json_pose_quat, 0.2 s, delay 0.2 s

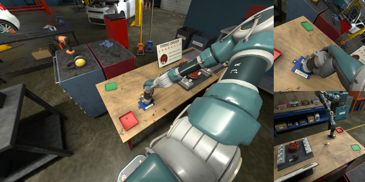R 404 -391 1014, 0 0 -100, 100 -9 0, 51, tips 16 16 125, 21 83 126, 4 82 126, -12 74 122, -28 77 109. Base. Head -38 50. Camera 113 -54 1550, 50 -39 -77, -62 -79 0
{"arm": {"position": [0.404, -0.391, 1.014], "rotation": [0.003, -0.738, -0.675, 0.001], "gripper": 0.051, "thumb": [0.016, 0.016, 0.125], "index": [0.021, 0.083, 0.126], "middle": [0.004, 0.082, 0.126], "ring": [-0.012, 0.074, 0.122], "little": [-0.028, 0.077, 0.109]}, "base": [0.000, 0.000, 0.000], "head": [-0.664, 0.874]}

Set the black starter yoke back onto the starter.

{"arm": {"position": [0.406, -0.390, 1.006], "gripper": 0.037, "thumb": [0.020, 0.062, 0.106], "index": [0.020, 0.051, 0.118], "middle": [0.004, 0.064, 0.121]}, "head": [-0.661, 0.873]}
